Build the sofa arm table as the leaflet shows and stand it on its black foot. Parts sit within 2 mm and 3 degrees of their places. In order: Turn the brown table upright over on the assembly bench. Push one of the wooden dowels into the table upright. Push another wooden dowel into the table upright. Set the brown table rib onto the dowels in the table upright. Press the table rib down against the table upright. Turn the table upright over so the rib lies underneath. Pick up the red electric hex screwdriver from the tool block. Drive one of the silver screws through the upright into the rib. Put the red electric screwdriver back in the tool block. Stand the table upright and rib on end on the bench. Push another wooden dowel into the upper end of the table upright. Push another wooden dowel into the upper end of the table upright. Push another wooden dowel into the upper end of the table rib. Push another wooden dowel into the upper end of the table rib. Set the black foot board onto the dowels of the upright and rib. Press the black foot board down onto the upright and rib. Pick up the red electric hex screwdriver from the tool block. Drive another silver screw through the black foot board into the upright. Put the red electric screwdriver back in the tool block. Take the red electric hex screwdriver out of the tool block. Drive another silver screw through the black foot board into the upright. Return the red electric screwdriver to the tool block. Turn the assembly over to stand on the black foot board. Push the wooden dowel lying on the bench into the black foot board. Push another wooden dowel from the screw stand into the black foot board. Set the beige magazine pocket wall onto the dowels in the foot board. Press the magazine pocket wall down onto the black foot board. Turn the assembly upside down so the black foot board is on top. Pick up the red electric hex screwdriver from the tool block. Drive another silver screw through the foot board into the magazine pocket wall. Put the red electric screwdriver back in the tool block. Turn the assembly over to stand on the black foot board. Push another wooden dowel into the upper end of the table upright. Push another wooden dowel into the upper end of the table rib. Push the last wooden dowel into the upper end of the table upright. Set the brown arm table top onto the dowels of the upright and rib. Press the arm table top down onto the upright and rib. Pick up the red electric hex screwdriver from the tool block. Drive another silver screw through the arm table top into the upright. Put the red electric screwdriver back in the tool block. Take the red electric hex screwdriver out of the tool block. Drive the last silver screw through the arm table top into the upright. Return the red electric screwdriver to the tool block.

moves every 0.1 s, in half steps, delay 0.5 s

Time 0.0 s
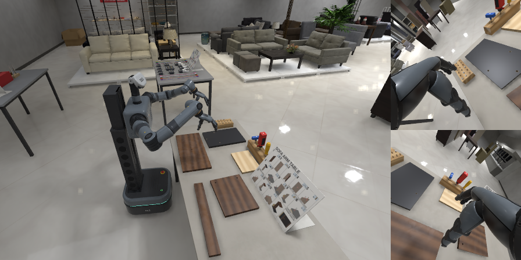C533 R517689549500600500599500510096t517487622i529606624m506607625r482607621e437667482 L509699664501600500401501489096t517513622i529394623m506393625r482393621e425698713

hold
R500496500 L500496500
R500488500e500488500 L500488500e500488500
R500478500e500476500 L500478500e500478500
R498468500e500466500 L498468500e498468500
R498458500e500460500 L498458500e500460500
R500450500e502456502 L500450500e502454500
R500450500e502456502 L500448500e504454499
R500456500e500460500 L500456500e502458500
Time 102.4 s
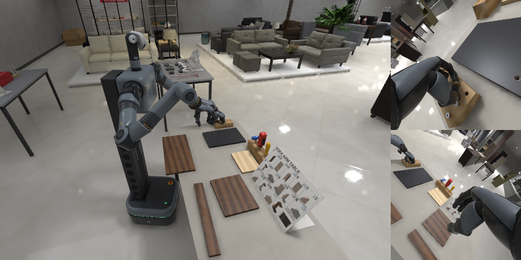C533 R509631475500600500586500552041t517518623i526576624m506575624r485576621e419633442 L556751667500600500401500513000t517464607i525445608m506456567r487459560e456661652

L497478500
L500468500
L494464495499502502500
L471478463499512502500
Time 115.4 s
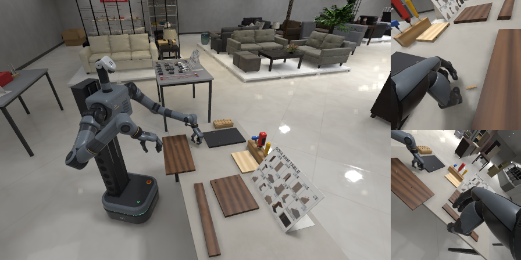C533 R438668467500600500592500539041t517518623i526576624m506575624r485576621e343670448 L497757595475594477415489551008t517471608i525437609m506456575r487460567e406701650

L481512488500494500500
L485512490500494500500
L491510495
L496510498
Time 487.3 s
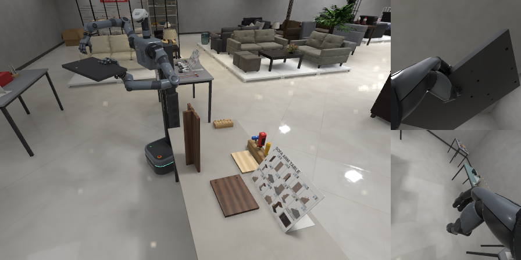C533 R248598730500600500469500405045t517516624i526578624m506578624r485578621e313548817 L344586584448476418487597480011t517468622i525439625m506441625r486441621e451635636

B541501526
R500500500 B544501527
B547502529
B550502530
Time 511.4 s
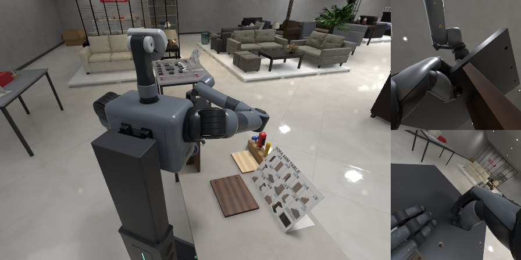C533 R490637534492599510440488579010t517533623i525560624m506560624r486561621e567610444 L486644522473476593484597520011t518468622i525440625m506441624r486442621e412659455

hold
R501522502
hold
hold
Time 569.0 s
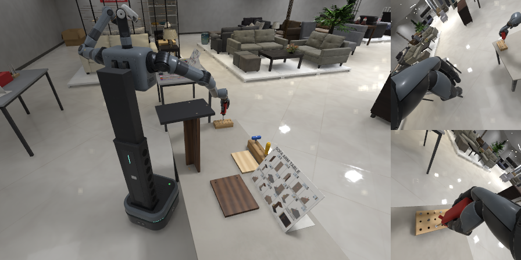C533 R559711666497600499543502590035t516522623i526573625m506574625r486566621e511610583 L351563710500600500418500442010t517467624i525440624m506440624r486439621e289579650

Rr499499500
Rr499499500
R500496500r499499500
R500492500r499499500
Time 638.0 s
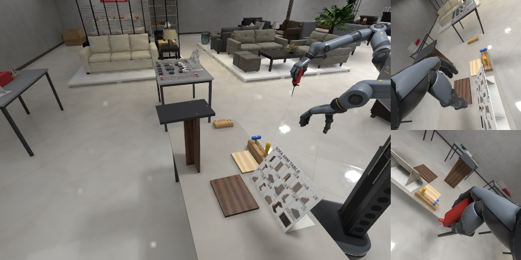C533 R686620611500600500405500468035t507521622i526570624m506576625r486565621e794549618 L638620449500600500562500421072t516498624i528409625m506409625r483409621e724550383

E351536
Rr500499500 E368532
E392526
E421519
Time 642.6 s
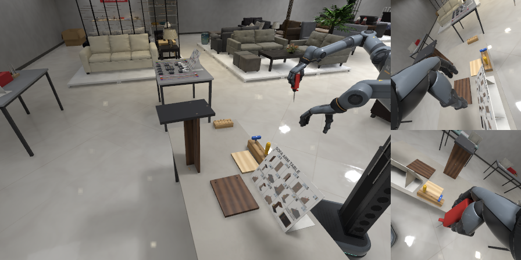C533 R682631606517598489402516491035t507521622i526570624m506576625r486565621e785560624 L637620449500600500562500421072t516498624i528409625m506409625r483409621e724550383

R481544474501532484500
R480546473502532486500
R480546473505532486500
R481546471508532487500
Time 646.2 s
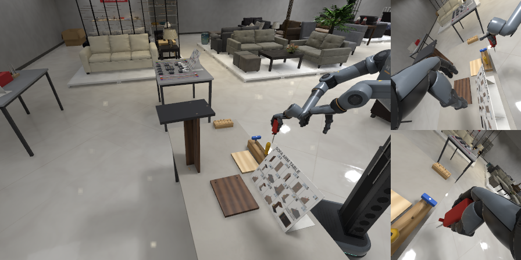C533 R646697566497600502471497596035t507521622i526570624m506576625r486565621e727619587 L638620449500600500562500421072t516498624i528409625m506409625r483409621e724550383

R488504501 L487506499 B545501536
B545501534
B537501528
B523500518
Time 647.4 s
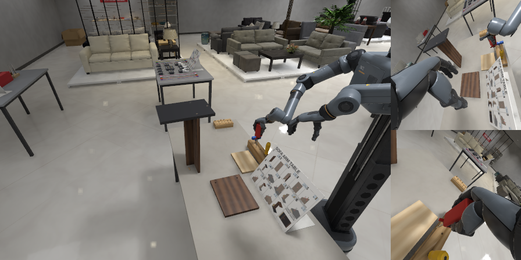C533 R614697553497600502458497591035t507521622i526570624m506576625r486565621e690619586 L621620436500600500572500431072t516498624i528409625m506409625r483409621e717549382

hold
hold
R463486504501514502500
R418486508500528500500
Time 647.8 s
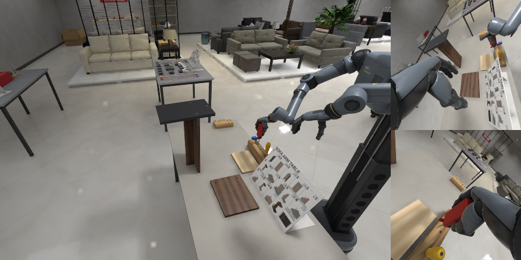C533 R613698552497600502458497591035t507521622i526570624m506576625r486565621e690619585 L620621435500600500572500431072t516498624i528409625m506409625r483409621e716550382

R433486507500534500500
R486488508500536500500
R547484511500532500500
R592486514501526502500e530516559
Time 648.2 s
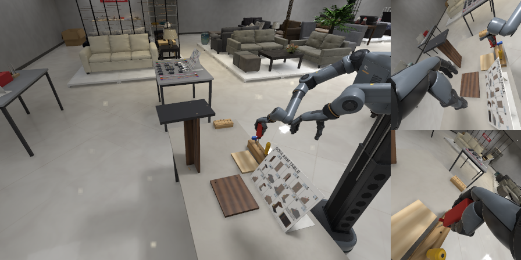C533 R613697553497600502459497591035t507521622i526570624m506576625r486565621e690619585 L622620436500600500572500431072t516498624i528409625m506409625r483409621e716550382

R585504515501520502500r500496499e529518546
R552526508500512500500e519518515
R519524501
L490506494
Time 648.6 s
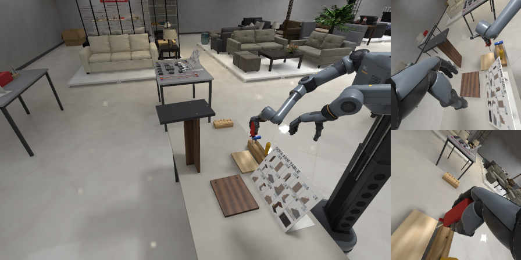C533 R603695554498600503484497599035t507521622i526570624m506576625r486565621e684617571 L619621435500600500572500431072t516498624i528409625m506409625r483409621e716550382

R495500496
hold
hold
hold
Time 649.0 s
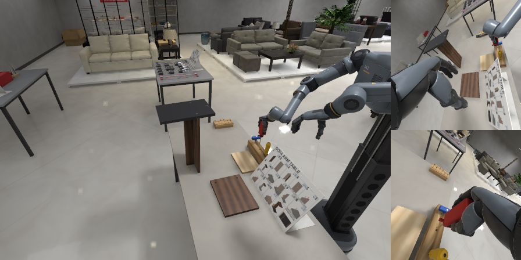C533 R619697557497600503496497600035t507521622i526570624m506576625r486565621e690621579 L622620436499600500572500431072t516498624i528409625m506409625r483409621e716550382

R504496503
R501496502
hold
R500498500
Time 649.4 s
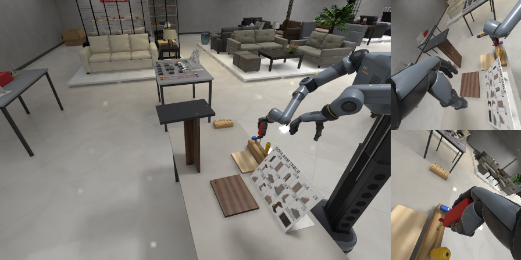C533 R618698556497600503496497600035t507521622i526570624m506576625r486565621e690622579 L621621435500600500572500431072t516498624i528409625m506409625r483409621e716550382

hold
hold
R516482505
R526472506
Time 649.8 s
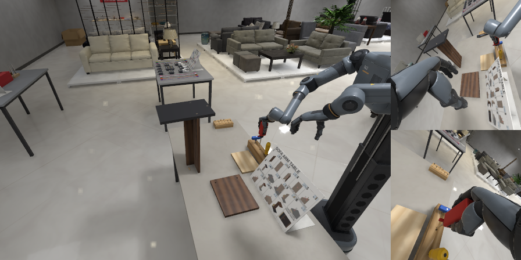C533 R618697557497600503496497600035t507521622i526570624m506576625r486565621e690622580 L621620436500600500572500431072t516498624i528409625m506409625r483409621e716550382

R518490504
R507514501
R502516499
hold
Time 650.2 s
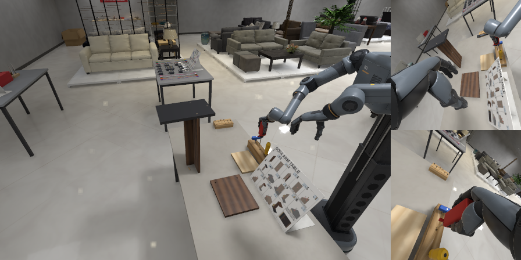C533 R620696557497600503496497600035t507521622i526570624m506576625r486565621e691622582 L621620435500600500572500431072t516498624i528409625m506409625r483409621e716550382

hold
hold
hold
hold
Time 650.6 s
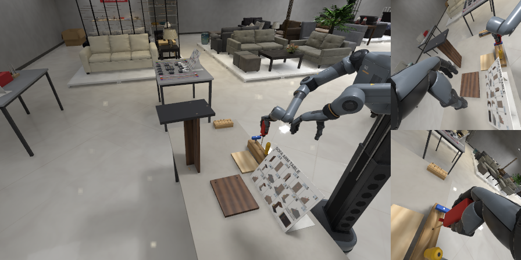C533 R622697558497600503496497600035t507521622i526570624m506576625r486565621e693623583 L621620436500600500572500431072t516498624i528409625m506409625r483409621e716550382

R499498498
R496498497
hold
hold
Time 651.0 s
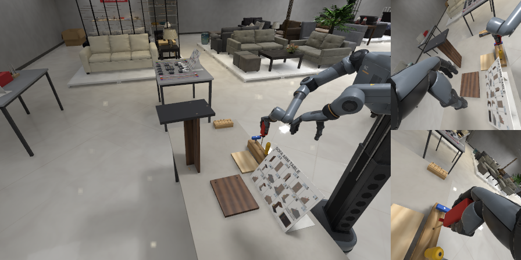C533 R622697558497600503496497600035t507521622i526570624m506576625r486565621e693623583 L621620435500600500572500431072t516498624i528409625m506409625r483409621e716550382

hold
R498508501
R496518502502500499500
R496520502
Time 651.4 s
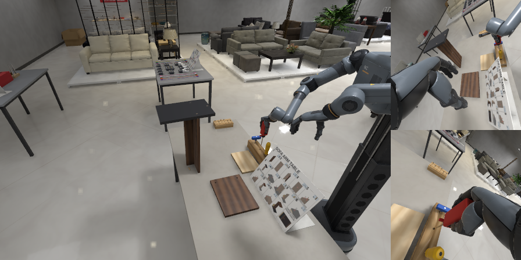C533 R621697557497600503496497600035t507521622i526570624m506576625r486565621e692623583 L621620436500600500572500431072t516498624i528409625m506409625r483409621e716550382

R497518499
R500516500
R500512500
R502506499
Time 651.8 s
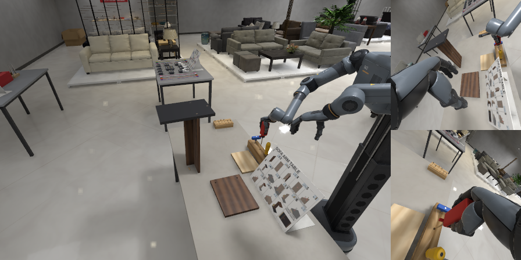C533 R621699558497600503496497600035t507521622i526570624m506576625r486565621e692623582 L621620436500600500572500431072t516498624i528409625m506409625r483409621e716550382

hold
hold
hold
R500502500
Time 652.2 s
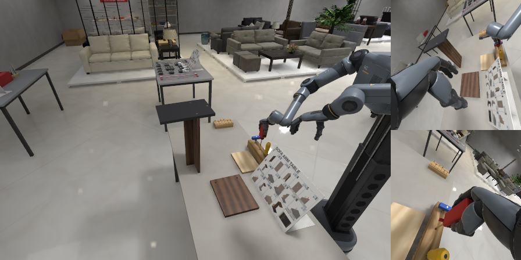C533 R620703558498600504496496600035t507521622i526570624m506576625r486565621e692624579 L621620435500600500572500431072t516498624i528409625m506409625r483409621e716550382

R500506500
R502506499
R502504499
R500504500
R500504500
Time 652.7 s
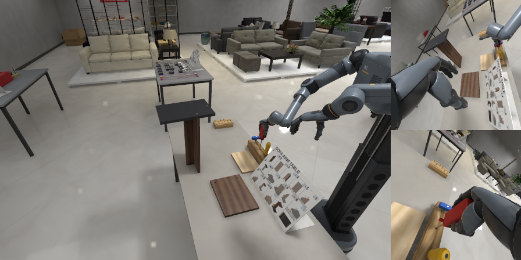C533 R620704558498600504496496600035t507521622i526570624m506576625r486565621e692624578 L621620436500600500572500431072t516498624i528409625m506409625r483409621e716550382

hold
hold
hold
R502502499
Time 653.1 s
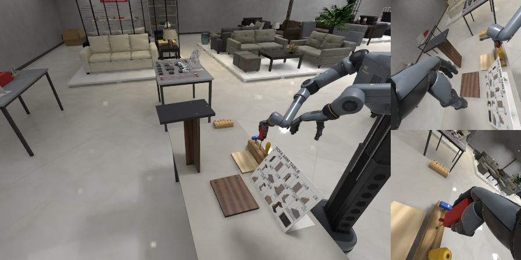C533 R620706558498600504496496600035t507521622i526570624m506576625r486565621e692625578 L621620436500600500572500431072t516498624i528409625m506409625r483409621e716550382

R502508499
R500510500
R501510502
R503516501
R501520502
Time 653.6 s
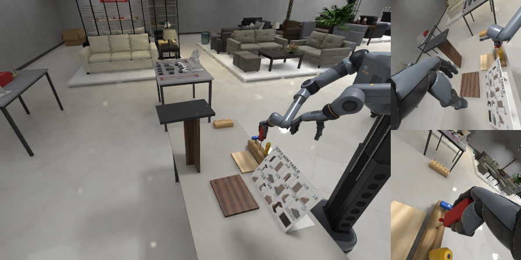C533 R620706558498600504496496600035t507521622i526570624m506576625r486565621e692625577 L621620436500600500572500431072t516498624i528409625m506409625r483409621e716550382

hold
Rt515547479i498474490r500494498
hold
Rr500496499
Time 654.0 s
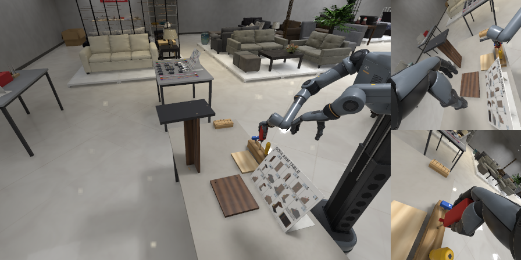C533 R620707557497600504496496600035t507521622i526570624m506576625r486565621e692625576 L622620435500600500572500431072t516498624i528409625m506409625r483409621e716550382

hold
Rt511548478m500482495r500499500
R504496498
Rt510548479r500501500
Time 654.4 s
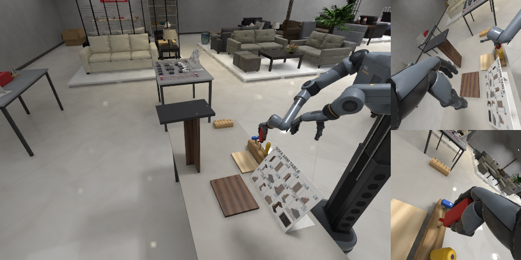C533 R620710558498600504496496600035t509521622i526570624m506575625r486564620e692626574 L621621436500600500572500431072t516498624i528409625m506409625r483409621e716550382

R500498500
Rm500481494r500498499
Rt511547479r500495499
hold
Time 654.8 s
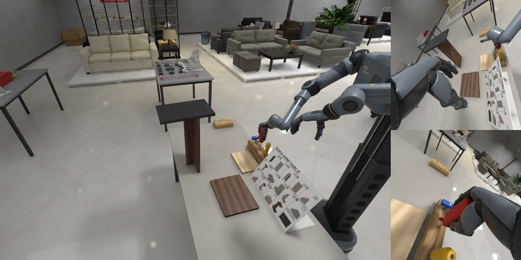C533 R621710557498600504496496600035t510521622i526570624m506575625r486564620e692626575 L621620435500600500572500431072t516498624i528409625m506409625r483409621e716550382

R502504499
R500514500r500498499
R500524500e496500484
R500526500e497502481
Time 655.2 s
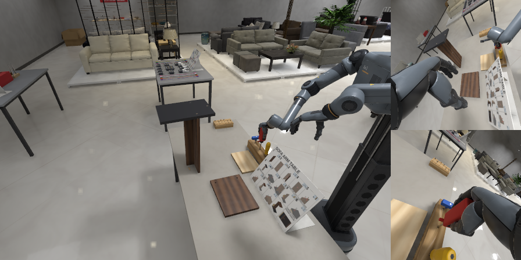C533 R621710558498600504496496600035t508522622i526570624m506576625r486565620e692626575 L621620436500600500572500431072t516498624i528409625m506409625r483409621e716550382

R502528499r501495499e500506479
R505540502t514547479e503510476
R506546503e503514476
R496530502e501508481
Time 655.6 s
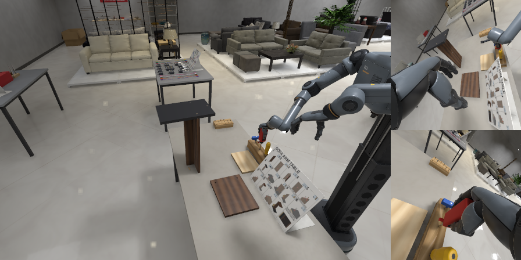C533 R620713558498600504496496600035t508522622i526570624m506576625r486565620e692626573 L621620436500600500572500431072t516498624i528409625m506409625r483409621e716550382

R497510499r500499500
R502504499
R504502498
hold
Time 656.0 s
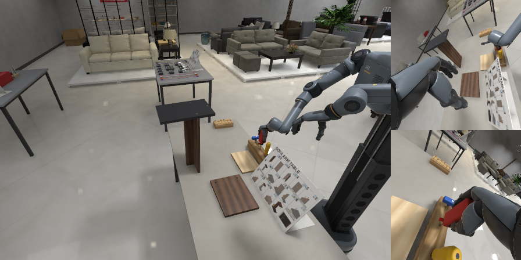C533 R621719558498600504496496600035t509521622i526570624m506576625r486564621e692628568 L622620435500600500572500431072t516498624i528409625m506409625r483409621e716550382

hold
hold
hold
Rt505526493i499486496m500490498r500500499
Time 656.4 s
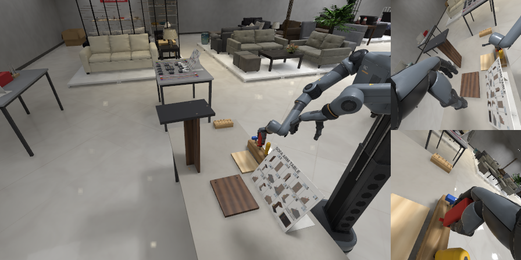C533 R621721558498600504496496600035t509521622i526570624m506576625r486565621e692628566 L621620436500600500572500431072t516498624i528409625m506409625r483409621e716550382

Rt500501500i500499500m500499500r500500501
R502496499t500499500i500501500m500501500r500501500
Rt500499500i500501500m500501500r500502500
Rt500499500i500502500m500502500r500503500
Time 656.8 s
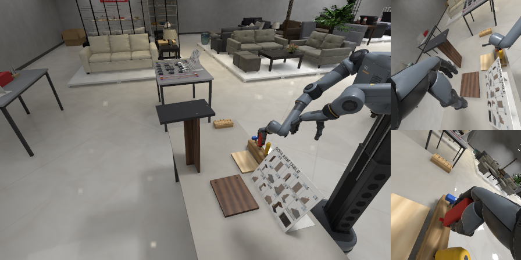C533 R621721558498600504496496600035t509521622i526570624m506576625r486565621e692628566 L621620436500600500572500431072t516498624i528409625m506409625r483409621e716550382

Rt500498500i500502500m500502500r500504500
Rt504490500i501508500m500508499r499513500
Rt506491500i501508500m500508499r499515500
Rt506495501i501505500m500505500r499511500
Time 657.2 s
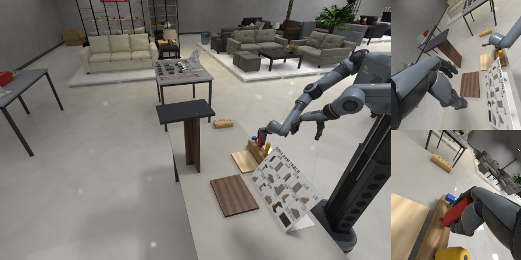C533 R621721557498600504496496600039t509519623i526572625m506578625r486565621e692628566 L621620435500600500572500431072t516498624i528409625m506409625r483409621e716550382

Rt504500501m500499500
Rt503502501m500496500
Rt502498500i500504500m500500499r500503500
Rt501495500i501506500m500503500r499506500
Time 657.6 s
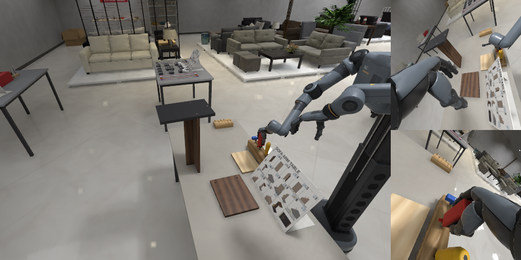C533 R621721557498600504496496600053t512512623i526579625m506584625r485577621e692628566 L621620435500600500572500431072t516498624i528409625m506409625r483409621e716550382

hold
hold
hold
Ri500501500
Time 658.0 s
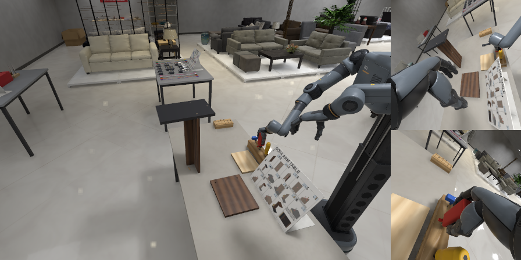C533 R621721557498600504496496600054t516512624i527581625m506583625r484581621e692628566 L621620435500600500572500431072t516498624i528409625m506409625r483409621e716550382

hold
hold
hold
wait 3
R498502501
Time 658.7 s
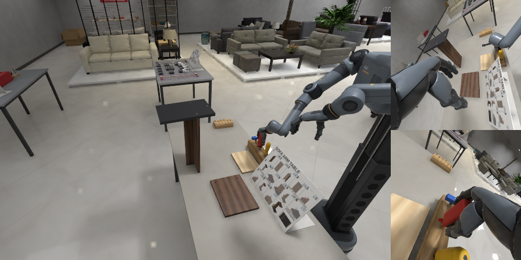C533 R621721557498600504496496600064t516506624i527587625m506587625r484587621e692628566 L621620435500600500572500431072t516498624i528409625m506409625r483409621e716550382

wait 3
R501502502500492500500
R502504504497482499500
R503506505496478497500
R504504507496478497500
R503504505496480497500
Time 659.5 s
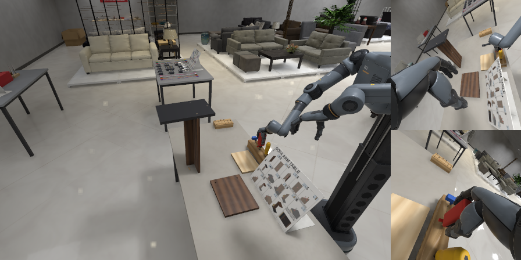C533 R620721558498600504496496600064t516506624i527587625m506587625r484587621e692628565 L621620435500600500572500431072t516498624i528409625m506409625r483409621e716550382

R504504503499482498500
R503502501499488498500
hold
hold
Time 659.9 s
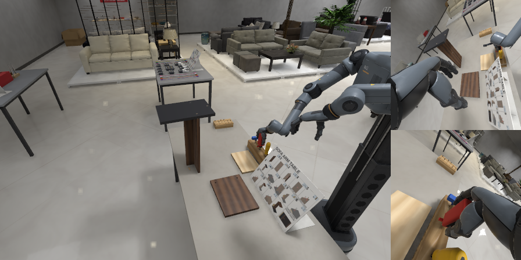C533 R621722558499600502485498599064t516506624i527587625m506587625r484587621e693628570 L621620435500600500572500431072t516498624i528409625m506409625r483409621e716550382

Rt501503500i500497500m500497500r500497500
Rt501505500i500495500m500495500r500495500
Rm500495500
Rt500505500i500495500m500495500r500495500
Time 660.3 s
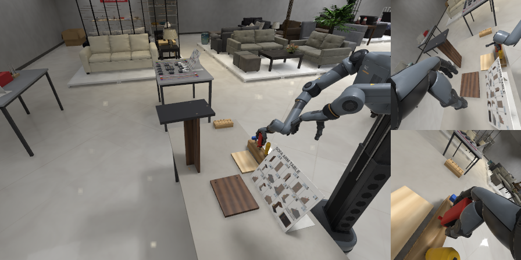C533 R622723559500600501472499596064t516506624i527587625m506587625r484587621e695628575 L621620435500600500572500431072t516498624i528409625m506409625r483409621e716550382

Rt500504500i500495500m500495500r500495500
Rt500504500i500495500m500495500r500495500
Rt500504500i500495500m500495500r500495500
Rt500504500i500495500m500495500r500495500
